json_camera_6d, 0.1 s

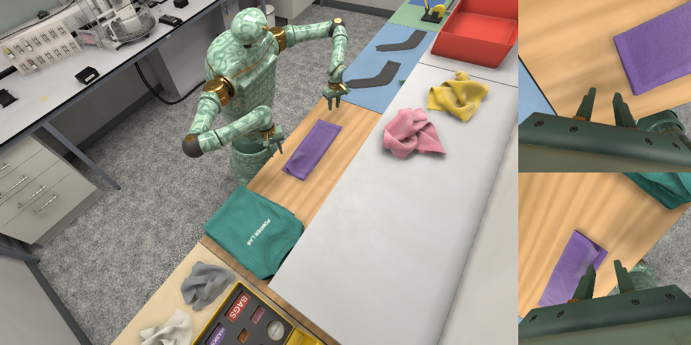R 77 -91 1154, 31 64 70, -94 32 13, 34. L 401 -355 1372, 16 64 75, -94 33 -7, 32. Base. Camera 1054, -12 -55 -82
{"right": {"position": [0.077, -0.091, 1.154], "rotation": [0.142, 0.699, -0.700, -0.939, 0.319, 0.128], "gripper": 0.034}, "left": {"position": [0.401, -0.355, 1.372], "rotation": [0.291, 0.696, -0.656, -0.943, 0.326, -0.073], "gripper": 0.032}, "base": [0.000, 0.000, 0.000]}

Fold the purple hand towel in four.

{"right": {"position": [0.077, -0.091, 1.154], "rotation": [0.142, 0.699, -0.701, -0.939, 0.319, 0.127], "gripper": 0.034}, "left": {"position": [0.401, -0.355, 1.372], "rotation": [0.291, 0.696, -0.657, -0.943, 0.325, -0.073], "gripper": 0.032}, "base": [0.000, 0.044, -0.001]}
